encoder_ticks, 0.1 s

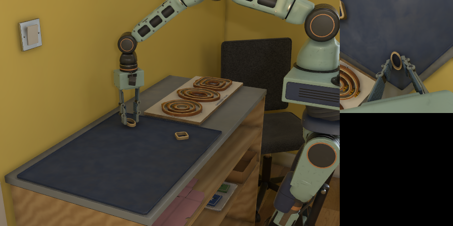R joints -10 68 14 62 -16 51 60, 643 185 38, 1 0 -100, 57 82 1, 34. Torso joints 434. Base. Camera -189 1521 693, 41 -83 -38, -89 -45 0
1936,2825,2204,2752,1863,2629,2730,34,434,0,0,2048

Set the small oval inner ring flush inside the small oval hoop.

1952,2782,2208,2788,1866,2638,2712,0,434,0,0,2048
